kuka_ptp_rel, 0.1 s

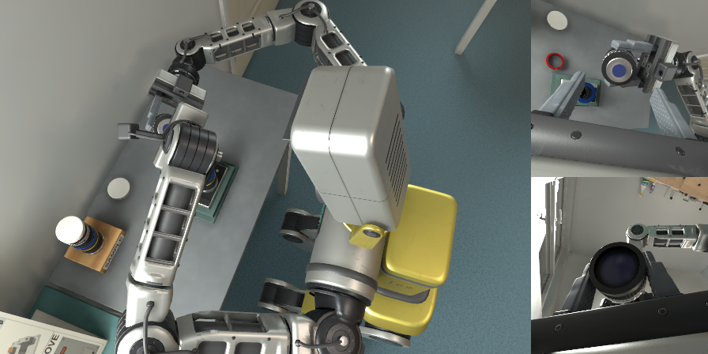R joints 88 50 -88 90 4 58 57, 463 -67 994, -13 99 9, -86 -7 -51, 55. L joints 109 19 -63 102 -94 90 84, 419 -36 1063, 49 -42 -77, -16 -91 39, 81. Torso joints 230. Base. Camera 140 264 1737, 12 -36 -92, -96 -29 -1

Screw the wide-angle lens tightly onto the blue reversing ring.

R: GRIP(44.9)
L: PTP_REL {A1 -0.79, A2 -0.42, A3 -0.76, A4 -0.19, A5 -1.05, A6 -0.81, A7 -0.08}
